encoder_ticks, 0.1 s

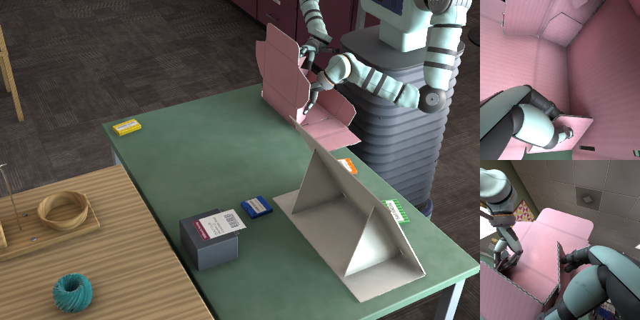R joints 8 57 -66 124 79 48 -59, 321 -108 882, 59 57 -57, 62 14 77, 81, tips 13 -9 104, 18 92 103, 3 87 105. L joints 20 24 -37 113 35 -79 13, 440 84 841, 33 20 -92, -61 79 -4, 0, tips 12 -34 104, 17 -43 105, 3 -44 104. Torso joints 289. Base. Camera 1421 1503 1901, -37 -71 -59, -88 47 0
2138,2695,1292,3459,2947,2599,1380,81,13,-9,104,18,92,103,3,87,105,2271,2322,1631,3338,2441,1151,2202,0,12,-34,104,17,-43,105,3,-44,104,289,0,0,2048

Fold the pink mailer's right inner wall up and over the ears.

2133,2674,1296,3440,2903,2618,1386,76,13,-3,105,17,83,106,3,86,105,2271,2323,1631,3332,2441,1156,2200,0,22,-59,91,16,-25,95,4,-38,101,289,0,0,2048
